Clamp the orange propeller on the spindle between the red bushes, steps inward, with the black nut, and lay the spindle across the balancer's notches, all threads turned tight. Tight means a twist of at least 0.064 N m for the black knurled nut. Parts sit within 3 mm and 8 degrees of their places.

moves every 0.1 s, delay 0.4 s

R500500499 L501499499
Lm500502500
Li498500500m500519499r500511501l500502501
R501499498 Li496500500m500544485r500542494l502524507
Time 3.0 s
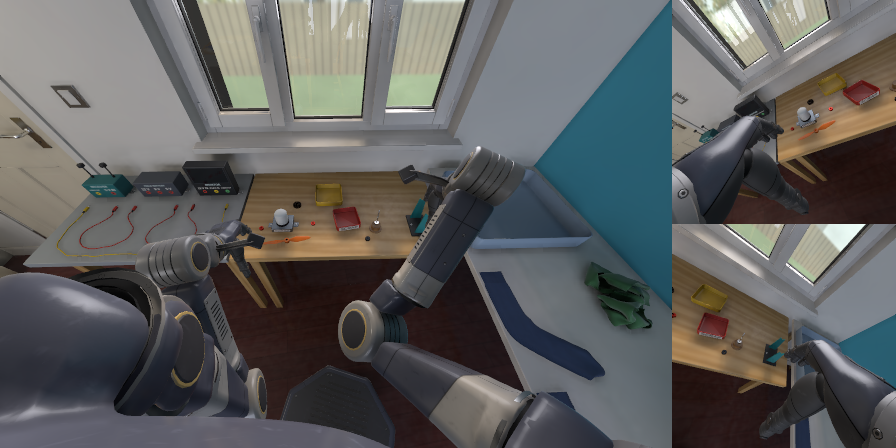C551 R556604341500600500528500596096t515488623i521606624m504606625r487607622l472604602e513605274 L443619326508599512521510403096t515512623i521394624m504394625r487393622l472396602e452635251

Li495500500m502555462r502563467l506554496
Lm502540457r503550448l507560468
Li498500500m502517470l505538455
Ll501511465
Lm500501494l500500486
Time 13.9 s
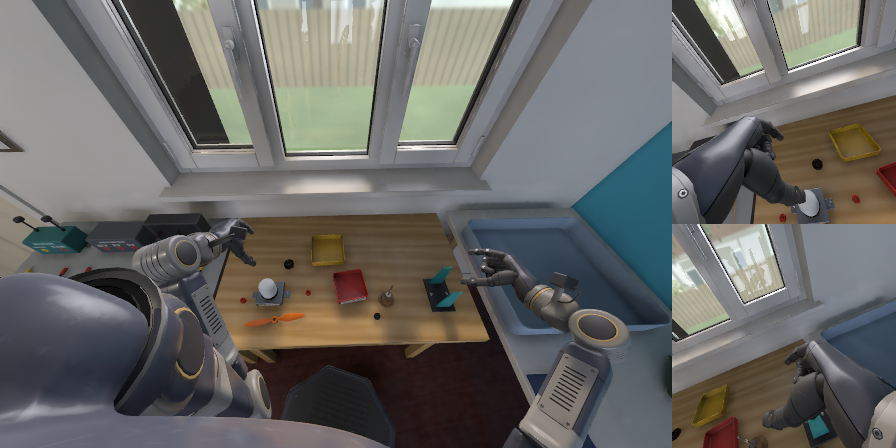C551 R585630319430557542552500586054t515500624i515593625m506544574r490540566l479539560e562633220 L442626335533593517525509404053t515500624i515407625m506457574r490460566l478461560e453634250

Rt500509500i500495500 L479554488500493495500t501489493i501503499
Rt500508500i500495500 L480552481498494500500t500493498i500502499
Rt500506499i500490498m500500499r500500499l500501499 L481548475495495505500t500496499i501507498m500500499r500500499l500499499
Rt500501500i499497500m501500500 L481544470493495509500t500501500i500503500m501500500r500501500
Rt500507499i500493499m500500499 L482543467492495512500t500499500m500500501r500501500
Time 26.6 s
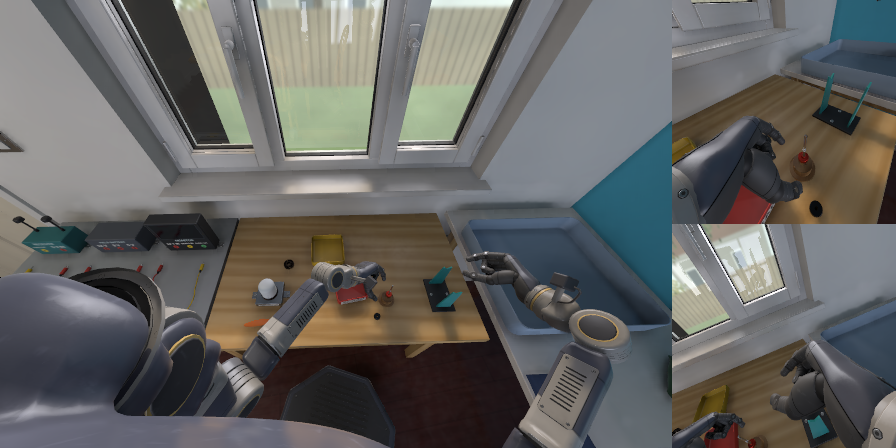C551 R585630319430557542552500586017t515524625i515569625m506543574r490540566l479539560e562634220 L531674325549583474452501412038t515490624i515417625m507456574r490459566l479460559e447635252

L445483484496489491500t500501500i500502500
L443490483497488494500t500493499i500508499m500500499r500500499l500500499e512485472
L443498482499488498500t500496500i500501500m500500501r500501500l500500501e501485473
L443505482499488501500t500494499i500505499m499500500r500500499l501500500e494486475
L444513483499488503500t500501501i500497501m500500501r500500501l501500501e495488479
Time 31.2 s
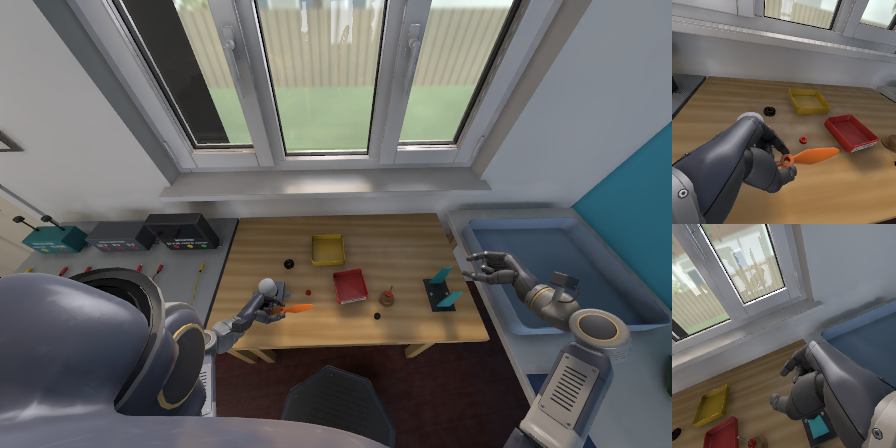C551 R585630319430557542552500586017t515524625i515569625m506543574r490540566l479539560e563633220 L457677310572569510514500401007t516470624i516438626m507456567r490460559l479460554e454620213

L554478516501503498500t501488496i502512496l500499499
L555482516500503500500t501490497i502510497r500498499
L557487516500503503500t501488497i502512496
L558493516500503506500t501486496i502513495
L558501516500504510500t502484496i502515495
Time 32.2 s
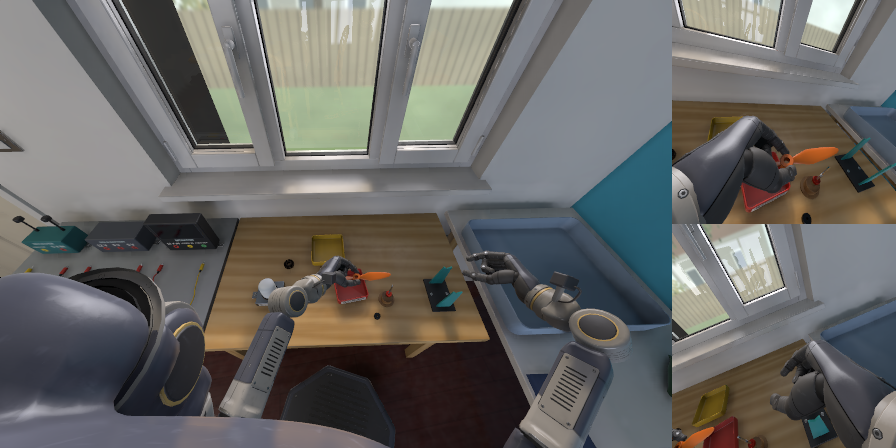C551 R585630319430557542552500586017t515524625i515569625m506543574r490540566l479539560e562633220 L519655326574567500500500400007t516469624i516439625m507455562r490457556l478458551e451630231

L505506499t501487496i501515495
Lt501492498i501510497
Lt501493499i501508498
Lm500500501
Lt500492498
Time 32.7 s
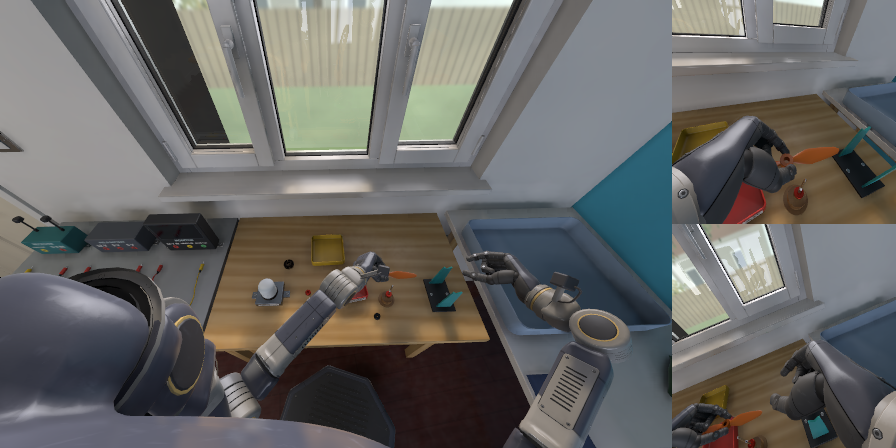C551 R585630319430557542552500586017t515524625i515569625m506543574r490540566l479539560e562633219 L537662330564577499498500400007t516468624i516439625m507455562r490457556l478458551e447634250

hold
L501499497
L505499493
L508499490
L510499488499500500500
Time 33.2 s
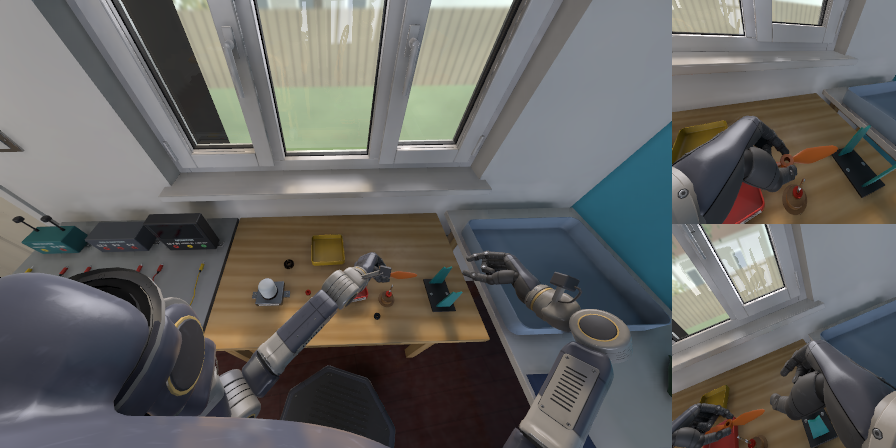C551 R585630319430557542552500586017t515524625i515569625m506543574r490540566l479539560e562633220 L537662330564577499498500400008t517470625i515438626m507455563r490457556l478458551e447634250

L510499489
L508499491
L504500494
L501503497
L500506498
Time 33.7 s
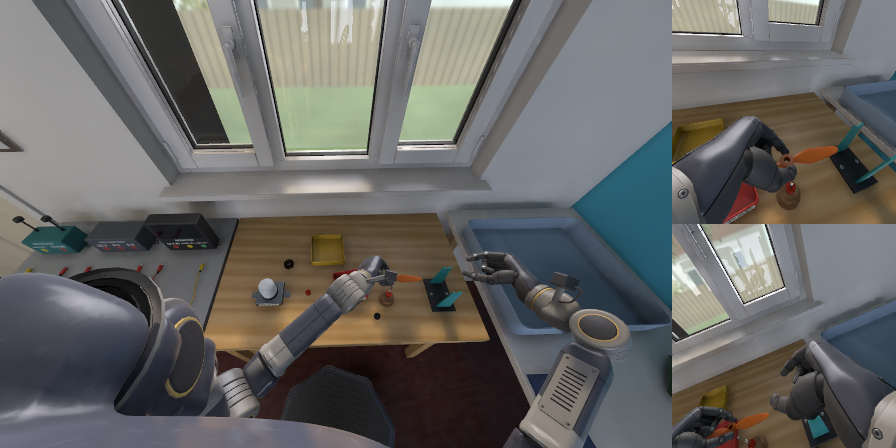C551 R585630319430557542552500586017t515524625i515569625m506543574r490540566l479539560e562633220 L540662327564577499498500400008t516469624i515438626m507455563r490457556l478458551e446634251

L500507499
L499510499
L498514499
L499518499t499492498i501509498
L499522500t499494498i501506498
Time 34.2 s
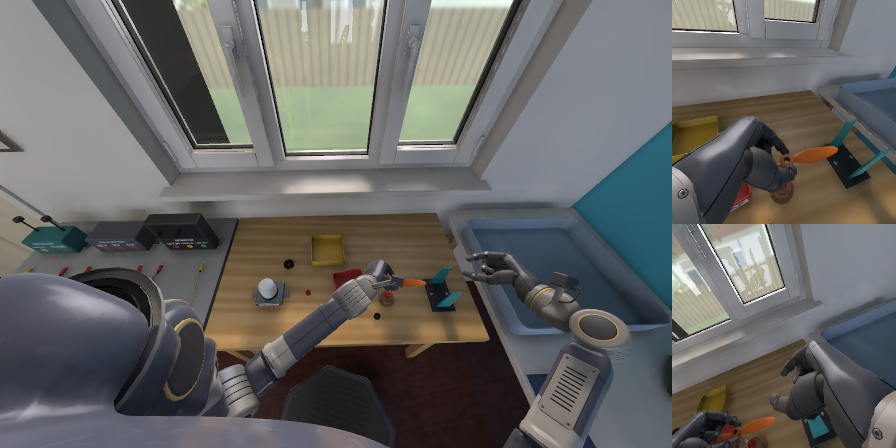C551 R585630319430557542552500586017t515524625i515569625m506543574r490540566l479539560e562633220 L543664324564577498498499400008t516469624i515438626m507455563r490457556l478458551e446635252

L498521501497500500500t498497499i500502499
L498519502493500500500t499495499i501504499
L497515503492500500500t499493498i501505498
L497510503493499500500t499491497i501506498
L497506503496499500500t499489496i501508497
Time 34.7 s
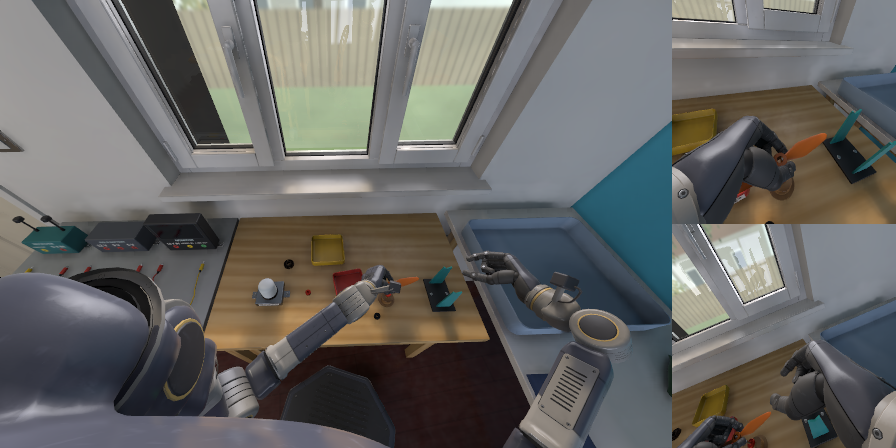C551 R585630319430557542552500586017t515524625i515569625m506543574r490540566l479539560e562633220 L543672324564577498498499400000t517464623i516445624m507455563r490457556l478458551e446634251

L497504502498500500500t499488496i501508497
Lt499486496i501509497
L496503501m500500499
L496503500
L496503499t498488495
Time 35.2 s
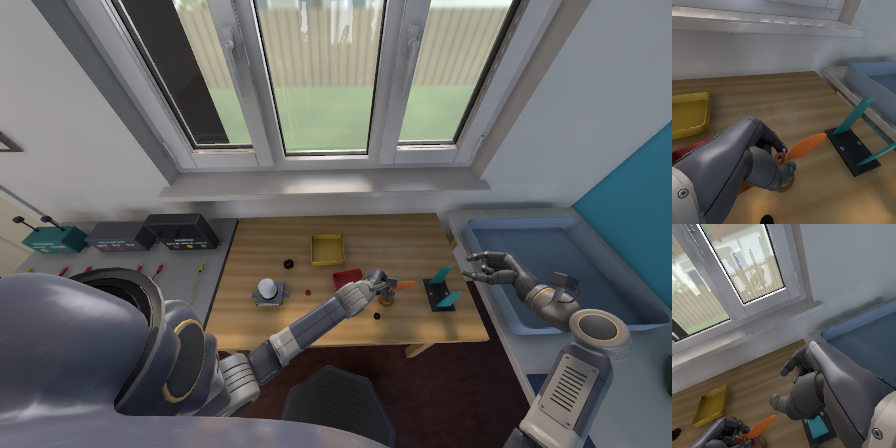C551 R585630319430557542552500586017t515524625i515569625m506543574r490540566l479539560e562633220 L543679324564576490498488401000t518464623i517447623m507455563r490457556l478458551e445635258

L496503499501499500500
L496502498503500500500
L496502497505500501500
L495502498508499501500t497490497i502510496
L496502499508499500500
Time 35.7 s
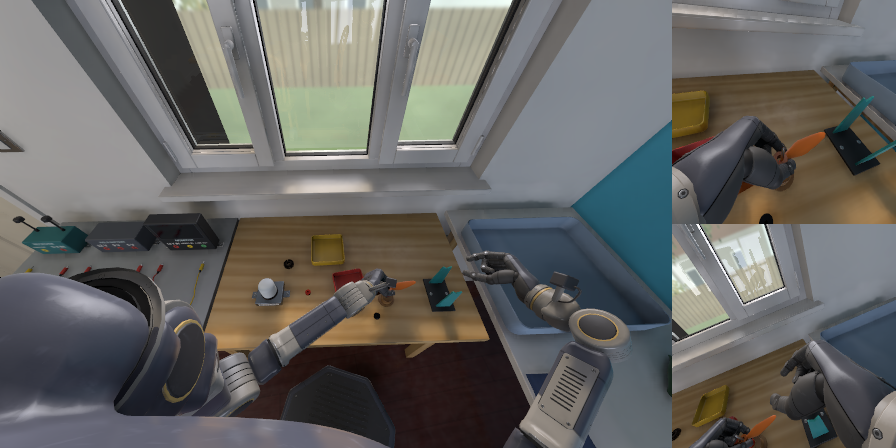C551 R585630319430557542552500586017t515524625i515569625m506543574r490540566l479539560e562633220 L543679324564576489498488401000t519462623i517448623m507455562r490457556l478458551e445635257

L496503501
L496503502
L496502503
L496502503
Lt497489496i501510496
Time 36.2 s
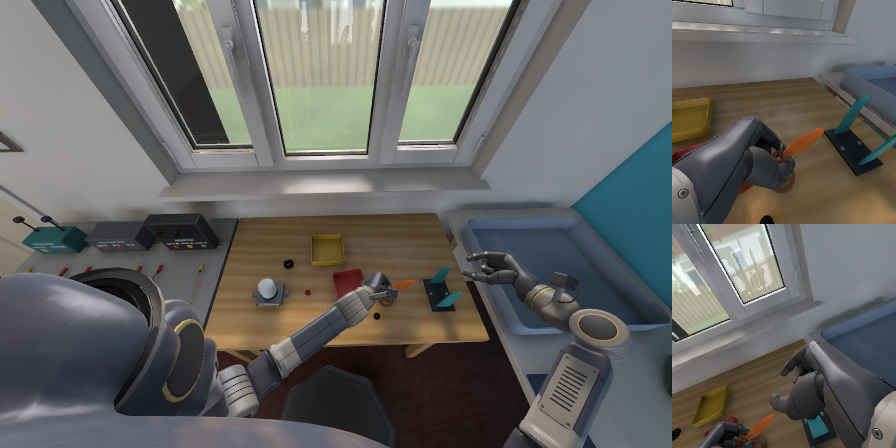C551 R584630319430557542552500586017t515524625i515569625m506543574r490540566l479539560e562633220 L543680323564577498498499400000t519460622i517448624m507455562r490457556l478458551e446635252

hold
L495502501
hold
hold
L498499500500500500500
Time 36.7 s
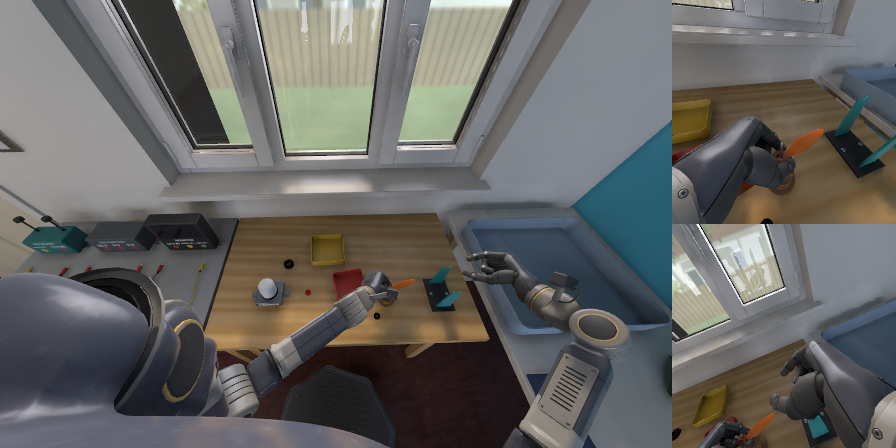C551 R585630319430557543552500586017t515524625i515569625m506543574r490540566l479539560e562633220 L544680324565576498498499400000t519460623i517449623m507455562r490457556l478458551e446635253

hold
L498500500
hold
L499499499
hold
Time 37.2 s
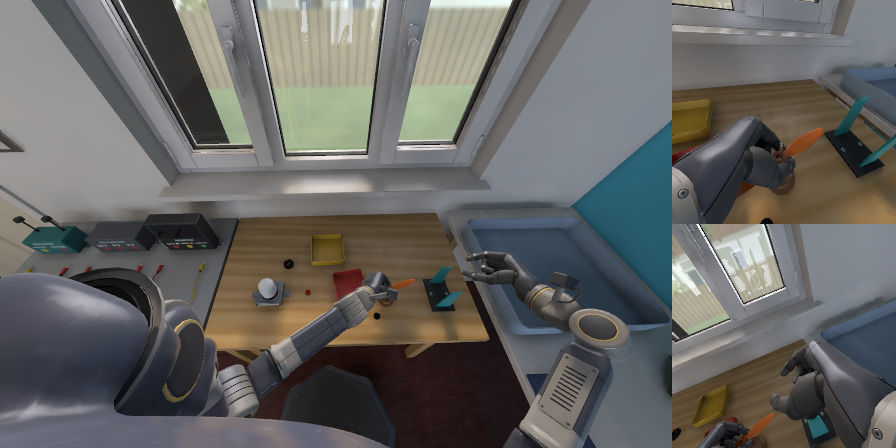C551 R585630319430557542552500586017t515524625i515569625m506543574r490540566l479539560e562633220 L544680324564576498498499400000t518460622i517448623m507455562r490457556l478458551e446635253

hold
hold
hold
hold
hold
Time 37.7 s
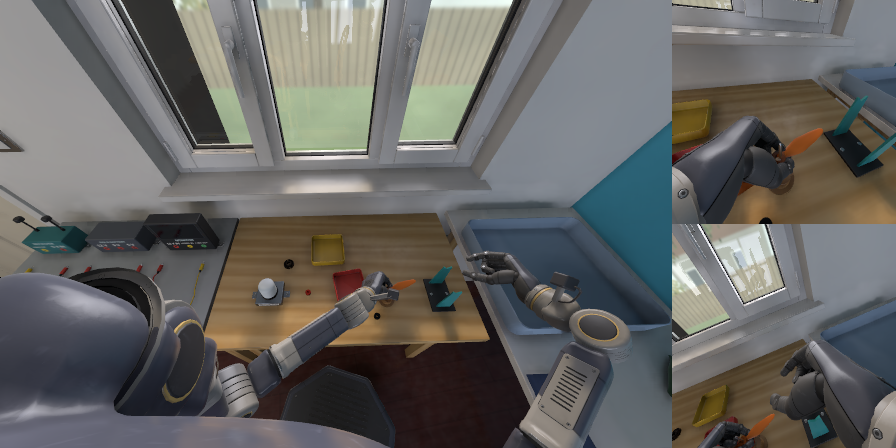C551 R585630319430557542552500586017t515524625i515569625m506543574r490540566l479539560e562633220 L544680323564576498498499400000t517460622i517448623m507455562r490457556l478458551e446635253

hold
Lt499490496i502509496
Lt499495498i501505498
Lt500501500i500499500
Lt500502500i499498500
Lt500503500i500497500
Lt499504500i499496500
Lt499508501i499491501m500500502r500501502l500501501
Lt499512501i499487501m500501505r500502504l500502504
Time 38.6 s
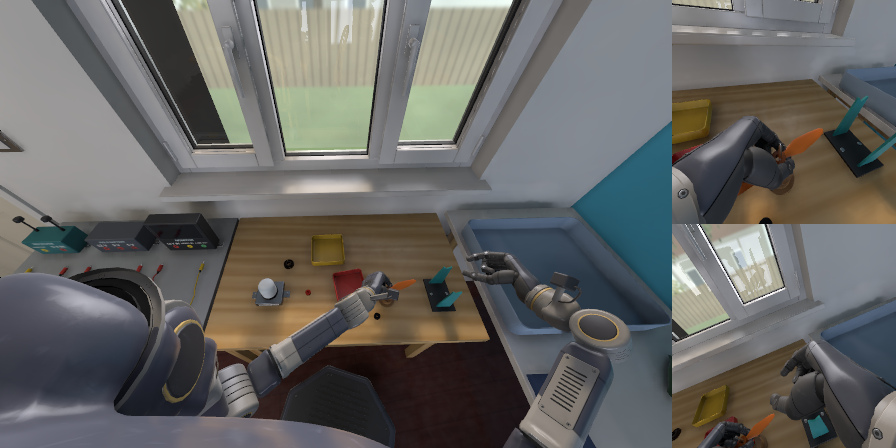C551 R585630319430557542552500586017t515524625i515569625m506543574r490540566l479539560e562633220 L544680323564576498498499400000t518462623i517447624m507455562r490457556l478458551e446635253

L500499499t498510501i499488501m499501508r500503505l501503504
Li499492501m499501504r500501506l501501505
Lt499503501m500500503
L497501499m500500502r500500504l500500503
L493502499m500499503
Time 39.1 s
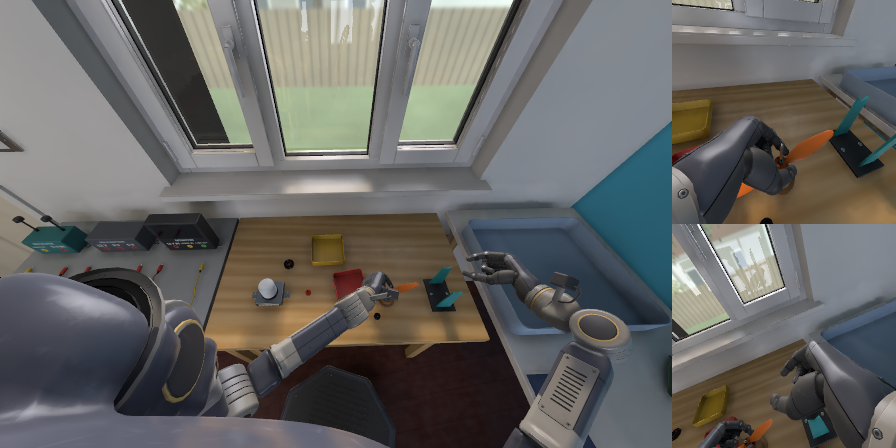C551 R585630319430557542552500586017t515524625i515569625m506543574r490540566l479539560e562633220 L544679323565576498498499400014t516473624i516433625m507456567r490459560l478460554e446635253

L492503500m500500502r500500502l500500502
Lm500500502r500500501
Lm500500502
hold
Lm500500502
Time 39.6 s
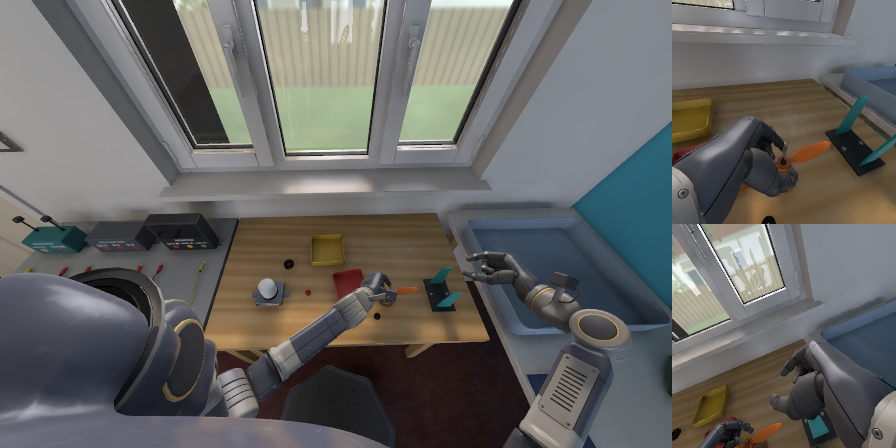C551 R585630319430557542552500586017t515524625i515569625m506543574r490540566l479539560e562633220 L542680323565576498498499400019t515477624i515429625m506456572r490460565l478461559e447634250

hold
hold
hold
Lt500505501i500494501
Lt499516502i499482502
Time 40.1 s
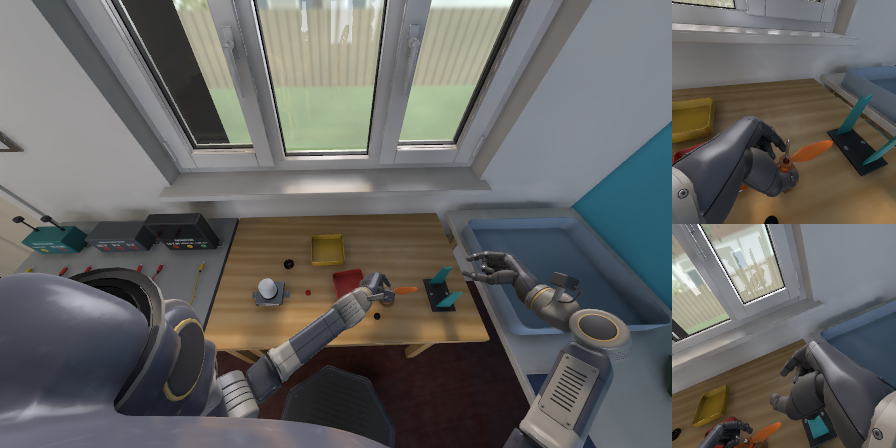C551 R585630319430557542552500586017t515524625i515569625m506543574r490540566l479539560e562633220 L542681323564576498498499400018t515477624i515429625m506456574r490460566l478461559e447634250

Lt500527500i500475500
Lt500529497i500474497
Lt501520497i501482497
hold
Lt500504499
hold
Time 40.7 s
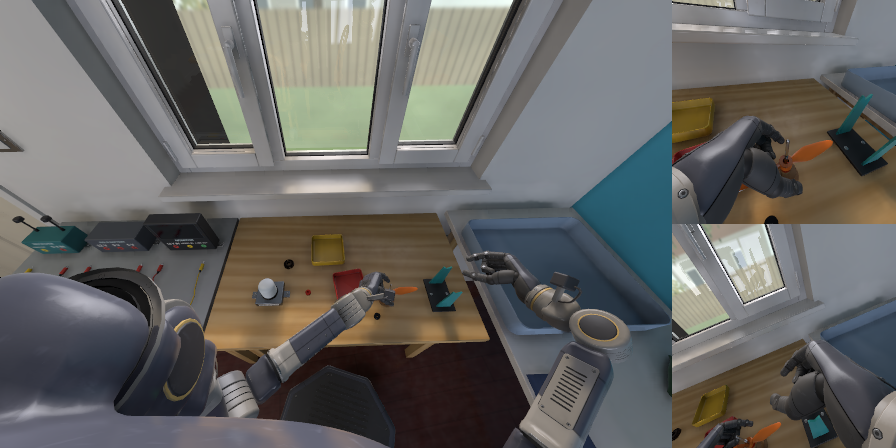C551 R585630319430557542552500586017t515524625i515569625m506543574r490540566l479539560e562633220 L542681323565576498498499400057t515502625i515404626m506456575r490460566l478461559e447634250

hold
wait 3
L492492499t500487501i500508501
L484485498t500483500i500512501
L473481492500501497500t500485497i500511500
L464480485500502495500t500489492i500506498
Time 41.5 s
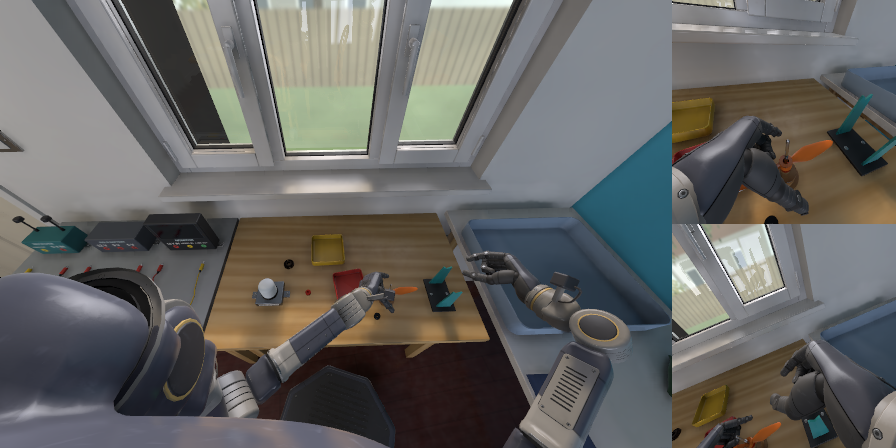C551 R585630319430557542552500586017t515524625i515569625m506543574r490540566l479539560e562633220 L542681323565576498498499400071t515513623i515396624m506456575r490460566l478461559e447634250

L459485478501503492500t501488484i500508488
L457491473501504490500t501490486i501512482
L452496474501504492500t501489491i501510485
L446498478501505495500t500491497i501510493
L443501487501507500500t500495499i500503498
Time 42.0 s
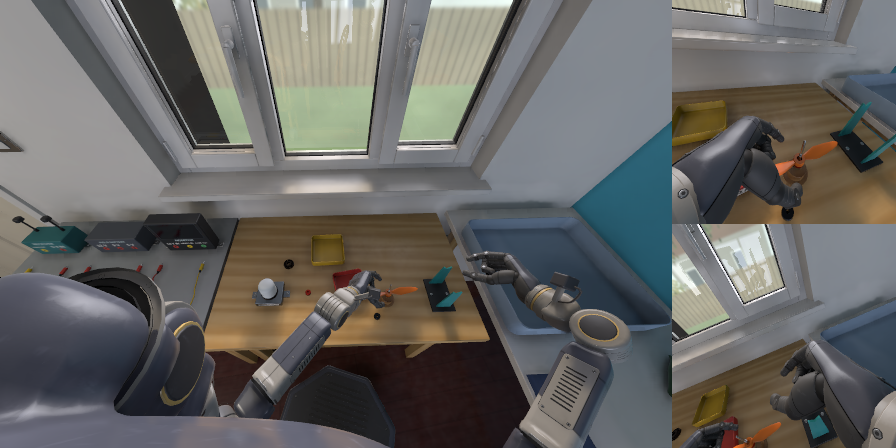C551 R585630319430557542552500586017t515524625i515569625m506543574r490540566l479539560e562633220 L529672319569573497496499400043t515491618i515411625m506456575r490460566l478461559e445629229

L442505497502507507500i500505500
L446510508503507515500i500503500
L451515517503507522500t500499500
L459518526504506526500t500501500
L468520532505505528500t500499500i500504499m500500499r500500499
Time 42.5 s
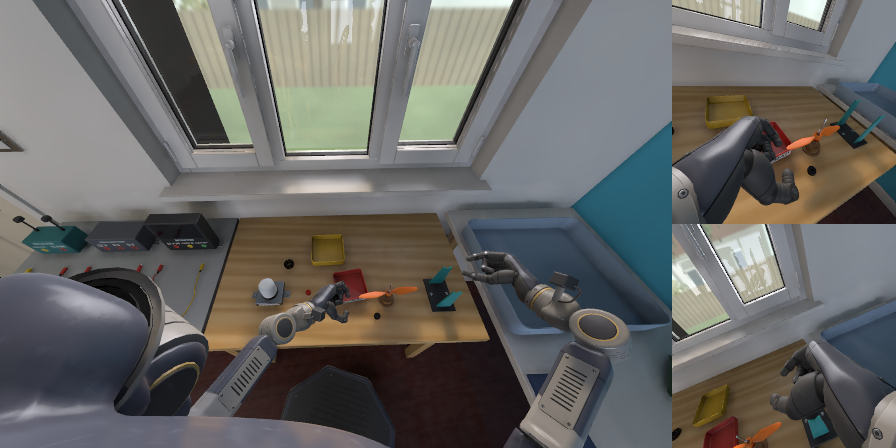C551 R585630319430557542552500586017t515524625i515569625m506543574r490540566l479539560e563633220 L505671309574566491488501401021t517478607i517427608m506456575r490460566l478461559e427621221

L477523530505504525500t500501500i500501500m499500500r500500501
L484526522504502519500t500497499i500502499m500500499r500500499
L490525512503501512500t501499500i500498500m500500501r500500501
L496519504m500500501
L499511500t500501500
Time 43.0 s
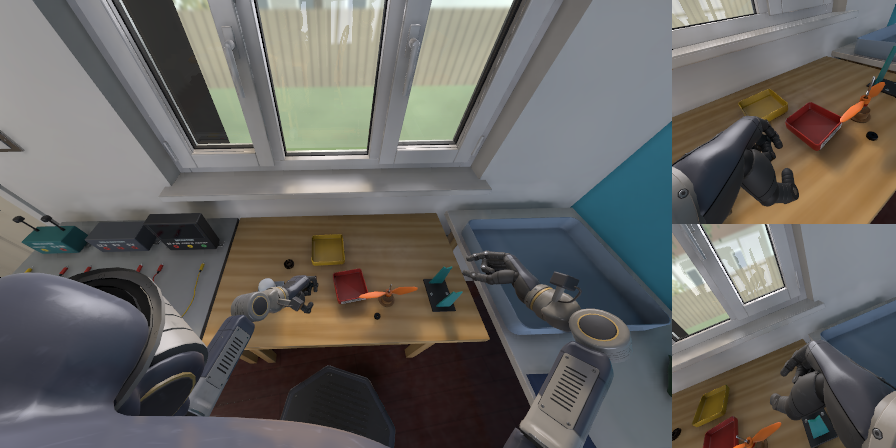C551 R585630319430557542552500586017t515524625i515569625m506543574r490540566l479539560e563633220 L478681321537592491474501403018t516477606i517431607m506456574r490460566l478461559e430626229

hold
L500500499m500500499
hold
hold
L499502501
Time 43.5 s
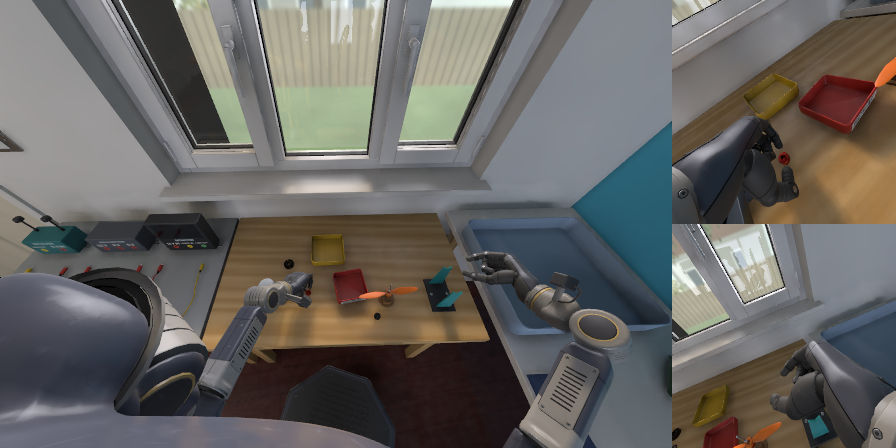C551 R585630319430557542552500586017t515524625i515569625m506543574r490540566l479539560e562633220 L474691326523597493473500404018t517476606i517430607m506456575r490460566l478461559e432628232

L499505504
L499508506500501500500
L498510507
L498511505
L499509502
L499507500
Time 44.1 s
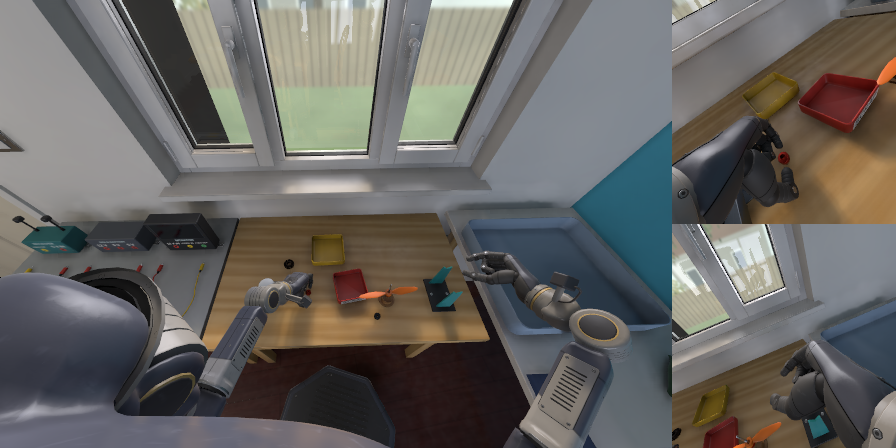C551 R585630319430557542552500586017t515524625i515569625m506543574r490540566l479539560e563633220 L474693327523597493473500404018t517477606i517430607m506456574r490460567l478461559e433628233

L500505500
L500503499
hold
hold
Lt501496501i501505501
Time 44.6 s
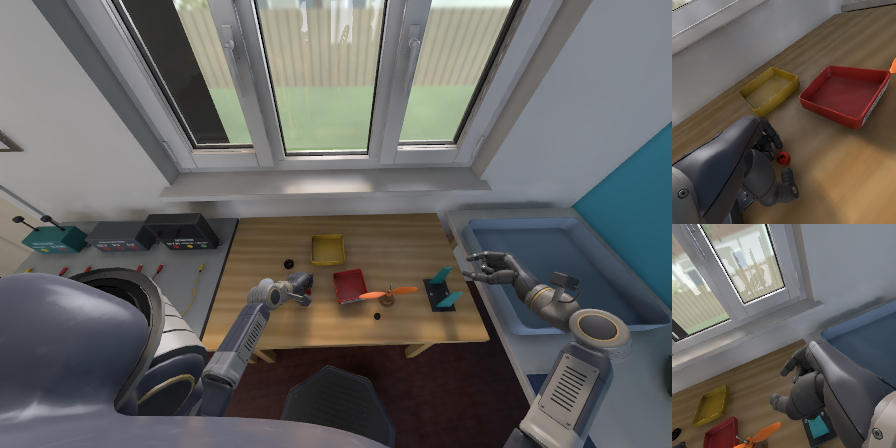C551 R585630319430557542552500586017t515524625i515569625m506543574r490540566l479539560e562633220 L474698330523597493472500404018t517477606i517430607m506456574r490460567l478461559e435630236

hold
Li500505500
Lt500497500i500505500
Li500505500
Lt500497500i501505500
Lt500497500i501505500
